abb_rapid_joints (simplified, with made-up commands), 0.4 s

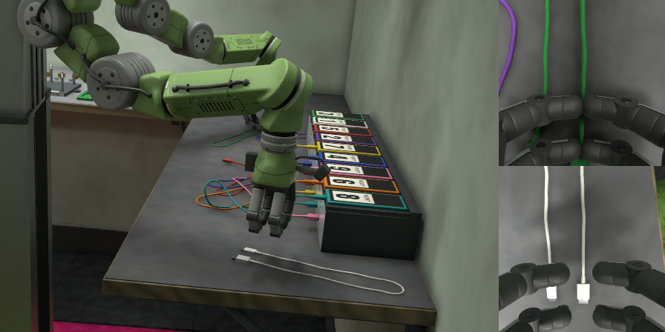R joints 30 -36 81 58 134 130 -143, 385 -372 69, 0 0 -100, -41 -91 0, 15, tips 18 -16 130, 18 16 131, -18 16 130, -18 -16 131. L joints 39 26 29 35 144 110 61, 494 538 6, -1 -1 -100, -72 70 0, 0, tips 19 7 131, 18 -7 131, -18 -8 131, -18 7 131. Torso joints 745. Base. Camera 190 -1385 523, 14 94 -31, 99 -12 8
T_ROB_R: MoveAbsJ [30.3,-36.4,81.4,58.2,133.6,129.7,-143.1], v10, fine, tool0;
T_ROB_R: g_MoveTo 15.2;
T_ROB_R: Set_thumb [18.4,-15.6,130.5];
T_ROB_R: Set_index [18.4,15.6,130.9];
T_ROB_R: Set_middle [-18.4,15.5,130.2];
T_ROB_R: Set_ring [-18.4,-16.1,130.8];
T_ROB_L: MoveAbsJ [39.4,25.8,28.9,35.3,144.4,110.1,60.8], v10, fine, tool0;
T_ROB_L: g_MoveTo 0.0;
T_ROB_L: Set_thumb [18.7,6.7,131.2];
T_ROB_L: Set_index [18.4,-6.9,130.9];
T_ROB_L: Set_middle [-18.4,-7.8,130.8];
T_ROB_L: Set_ring [-18.4,7.3,130.7];
Set_torso [744.7];
Set_base [0.0,0.0,0.0];

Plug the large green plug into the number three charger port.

T_ROB_R: g_MoveTo 15.3;
T_ROB_R: Set_thumb [18.4,-16.3,130.6];
T_ROB_R: Set_index [18.4,15.4,131.0];
T_ROB_R: Set_middle [-18.4,16.2,130.2];
T_ROB_R: Set_ring [-18.4,-16.0,130.2];
T_ROB_L: MoveAbsJ [39.4,24.8,31.6,36.0,142.6,113.6,59.1], v50, fine, tool0;
T_ROB_L: g_MoveTo 0.2;
T_ROB_L: Set_thumb [18.7,0.8,127.2];
T_ROB_L: Set_index [18.4,2.3,125.8];
T_ROB_L: Set_middle [-18.4,1.3,125.8];
T_ROB_L: Set_ring [-18.4,-1.7,125.7];
